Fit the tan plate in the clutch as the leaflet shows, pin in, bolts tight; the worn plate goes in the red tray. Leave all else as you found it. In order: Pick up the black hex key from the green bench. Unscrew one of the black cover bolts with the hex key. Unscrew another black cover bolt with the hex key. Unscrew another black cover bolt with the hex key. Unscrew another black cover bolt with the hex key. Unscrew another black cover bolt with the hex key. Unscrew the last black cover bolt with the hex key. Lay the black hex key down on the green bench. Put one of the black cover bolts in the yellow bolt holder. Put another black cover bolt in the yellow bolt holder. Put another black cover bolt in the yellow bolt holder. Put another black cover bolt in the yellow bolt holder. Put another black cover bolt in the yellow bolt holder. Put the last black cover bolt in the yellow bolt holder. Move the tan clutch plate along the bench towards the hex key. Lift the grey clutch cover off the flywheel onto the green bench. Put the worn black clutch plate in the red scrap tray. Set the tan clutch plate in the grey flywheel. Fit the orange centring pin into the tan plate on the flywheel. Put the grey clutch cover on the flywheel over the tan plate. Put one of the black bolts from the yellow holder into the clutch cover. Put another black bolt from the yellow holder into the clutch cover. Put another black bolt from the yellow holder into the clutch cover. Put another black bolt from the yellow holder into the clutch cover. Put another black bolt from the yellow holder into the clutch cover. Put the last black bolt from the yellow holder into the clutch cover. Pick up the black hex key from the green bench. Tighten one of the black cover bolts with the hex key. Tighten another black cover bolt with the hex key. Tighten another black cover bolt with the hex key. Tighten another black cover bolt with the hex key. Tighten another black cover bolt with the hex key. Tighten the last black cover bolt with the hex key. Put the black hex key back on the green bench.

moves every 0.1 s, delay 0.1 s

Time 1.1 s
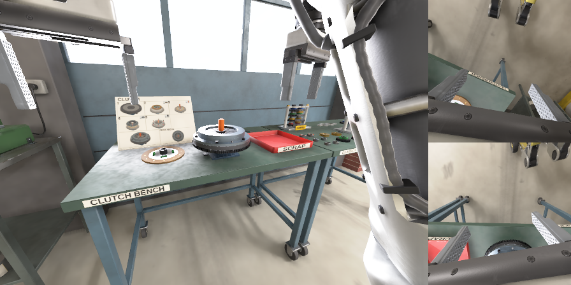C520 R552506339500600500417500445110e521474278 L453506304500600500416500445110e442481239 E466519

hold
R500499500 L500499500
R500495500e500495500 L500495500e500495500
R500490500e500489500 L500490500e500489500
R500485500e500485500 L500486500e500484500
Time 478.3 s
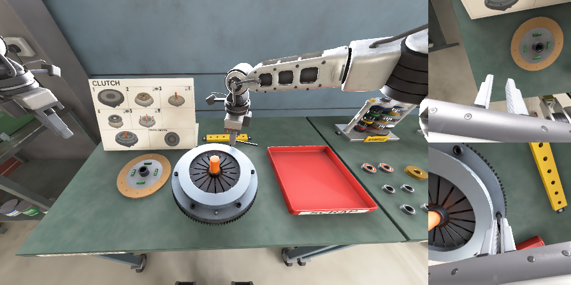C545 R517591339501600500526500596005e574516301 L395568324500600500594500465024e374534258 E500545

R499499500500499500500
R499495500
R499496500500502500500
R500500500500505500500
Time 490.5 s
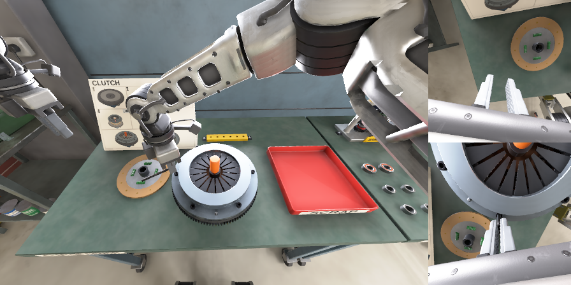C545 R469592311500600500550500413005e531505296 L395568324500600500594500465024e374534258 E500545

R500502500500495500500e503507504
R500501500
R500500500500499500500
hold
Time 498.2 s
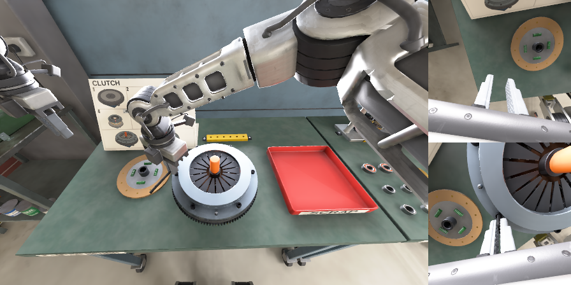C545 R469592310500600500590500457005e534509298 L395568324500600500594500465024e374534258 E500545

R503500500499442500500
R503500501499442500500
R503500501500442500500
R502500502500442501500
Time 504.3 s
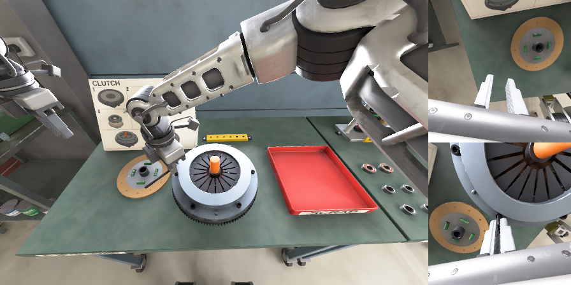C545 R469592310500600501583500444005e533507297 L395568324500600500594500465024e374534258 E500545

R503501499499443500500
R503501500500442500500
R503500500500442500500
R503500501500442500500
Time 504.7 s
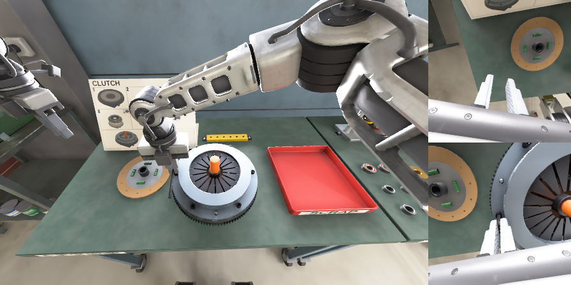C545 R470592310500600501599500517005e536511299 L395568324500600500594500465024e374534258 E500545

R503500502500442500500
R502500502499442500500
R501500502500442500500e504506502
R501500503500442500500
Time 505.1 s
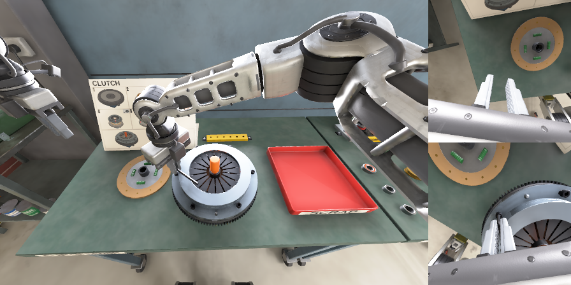C545 R471592311500600500550500587005e539515301 L395568324500600500594500465024e374534258 E500545

R500500503500442500500
R499500503499442500500
R499500503500442501500
R498500502500442501500
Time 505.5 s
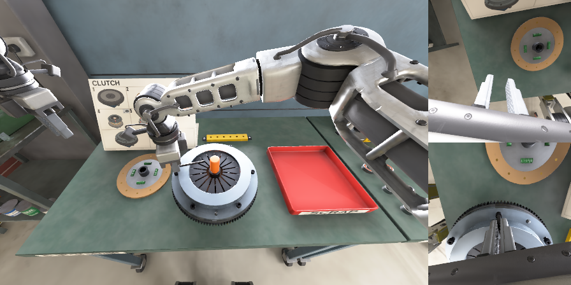C545 R471592312500600500455500590005e541520302 L395568324500600500594500465024e374534258 E500545

R497500502500442500500
R497500501500442500500
R497500501500442501500
R496500500499442500500
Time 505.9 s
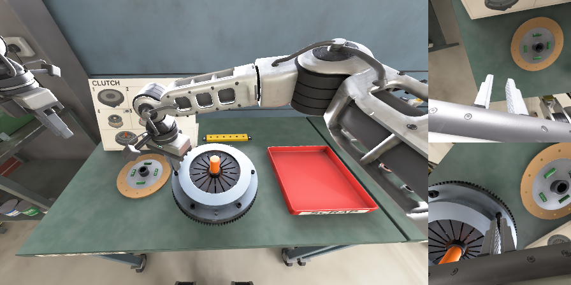C545 R471592313500600500406500533005e540522302 L395568324500600500594500465024e374534258 E500545

R496500499500442500500e496501499
R497500499500442501500
R497500498500442500500
R497500498500442500500
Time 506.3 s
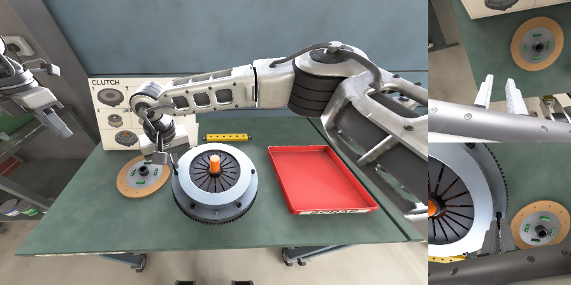C545 R469591313500600500420500440005e539524302 L395567324500600500594500465024e374534258 E500545

R498499498500451500500
R499497499499475500500
R499494500
R500494500500502500500
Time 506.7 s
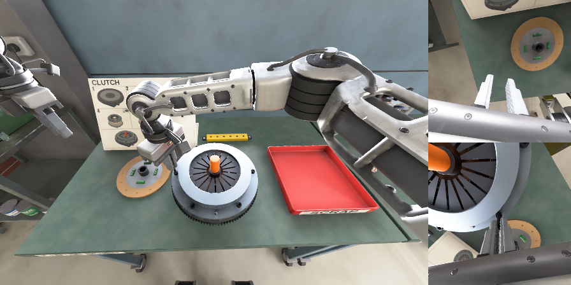C545 R468590312501600499453500412005e539524302 L395567324500600500594500465024e374534258 E500545

R501496501501518500500
R502498502500540500500
R502500502500554500500
R503501502500558500500
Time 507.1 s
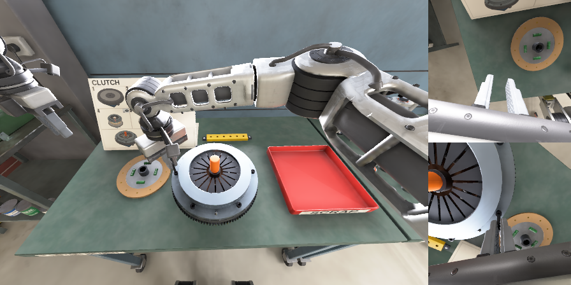C545 R469589312500600500422500437005e539523302 L395567324500600500594500465024e374534258 E500545

R503500501500558500500
R503500500500558500500
R503500499500559500500e502490499
R503500499500559500500
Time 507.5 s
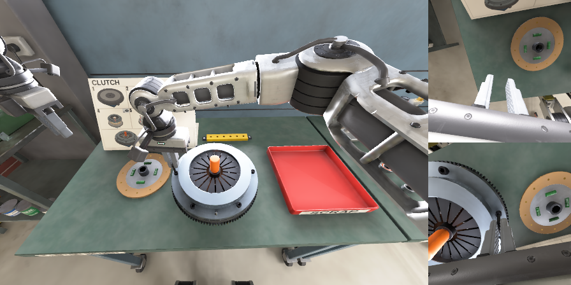C545 R470589313500600500405500531005e540520302 L395567324500600500594500465024e374534258 E500545

R503500499500558500500
R503501498500558500500
R502501497500559500500
R501500497500559500500
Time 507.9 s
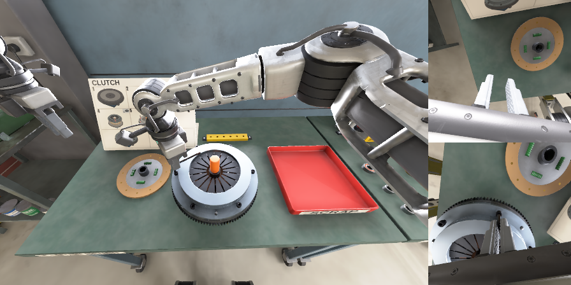C545 R471590312500600500463500593005e541517302 L395567324500600500594500465024e374534258 E500545

R500500497500558500500
R500500497500558500500
R499500497500559499500
R498500497500559499500
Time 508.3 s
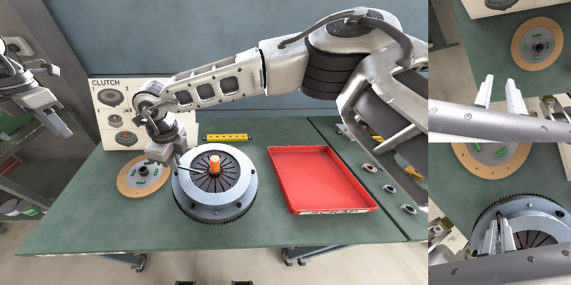C545 R471590311500600500549500587005e540514301 L395567324500600500594500465024e374534258 E500545

R498501498500558500500e493488496
R498500498500558500500
R498500499500559500500
R497501500500559500500
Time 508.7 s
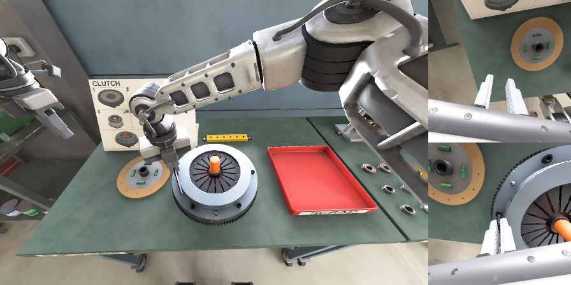C545 R470591310500600500598500517005e537510299 L395568324500600500594500465024e374535258 E500545

R496500500500558500500
R497500501500558499500
R498500502500558500500
R498500502500558500500e494494495
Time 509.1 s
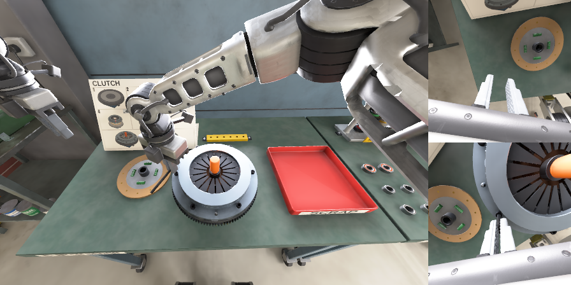C545 R469591310500600500583500444005e534507297 L395568324500600500594500465024e374535258 E500545

R498500501500543500500
R499500500500520500500e498501500
hold
hold
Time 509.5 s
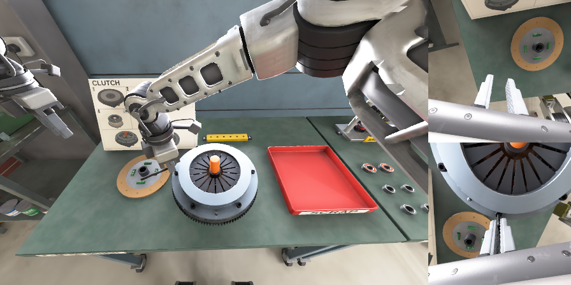C545 R469590310500600500545500411005e532505296 L395568324500600500594500465024e374534258 E500545

hold
R500501500500498500500
R500503500500496500500
R500504500500495500500
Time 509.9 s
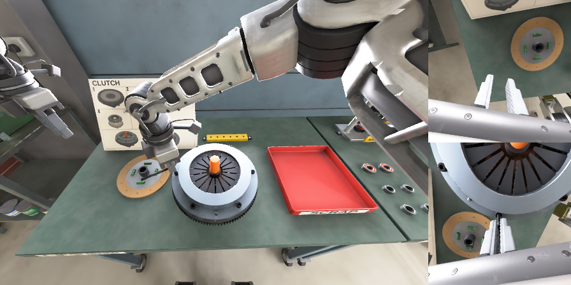C545 R469591310500600500547500412005e532505296 L395568324500600500594500465024e374534258 E500545

R500503500500494500500
R501502499500481500500
R502500498500460500500
R502500498500446500500
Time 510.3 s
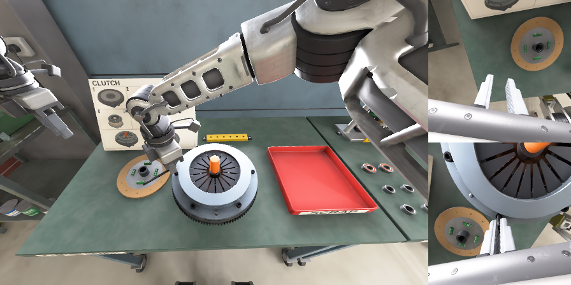C545 R469592310500600501574500432005e534507297 L395568324500600500594500465024e374534258 E500545

R503500499499442500500
R503500499499442500500
R503500500500443500500
R503500501500442500500
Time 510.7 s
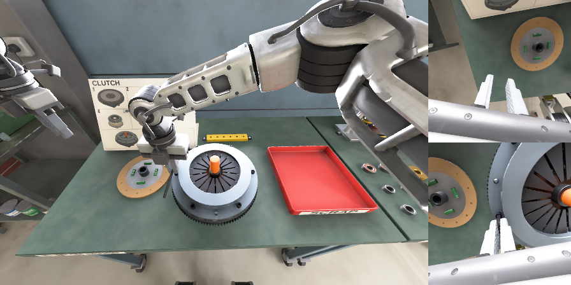C545 R470592310500600500599500513005e537512300 L395568324500600500594500465024e374534258 E500545

R503500501500442500500
R502500502500442501500
R502500502500442500500
R501500503500442500500
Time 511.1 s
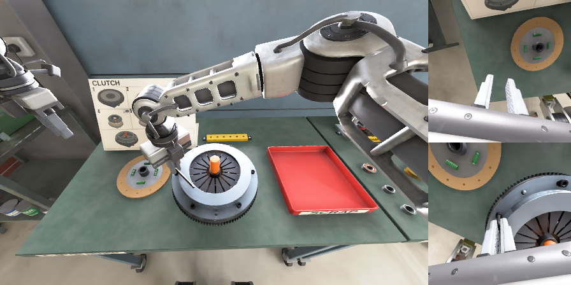C545 R471592310500600500562500578005e539515301 L395568324500600500594500465024e374534258 E500545

R501500503500442500500
R500500503500442501500e502506502
R499500503500442500500
R498500503500442500500
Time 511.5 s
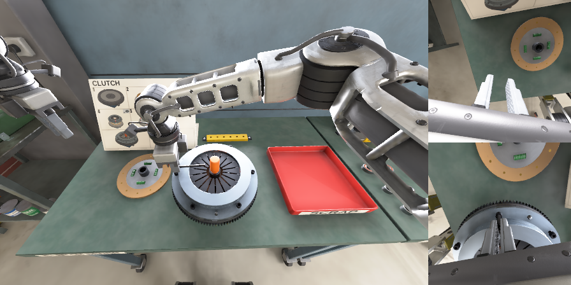C545 R472592312500600500480500598005e541519302 L395568324500600500594500465024e374535258 E500545

R498500502500442500500
R497500502500442501500
R497500501500442501500
R497500501500442500500
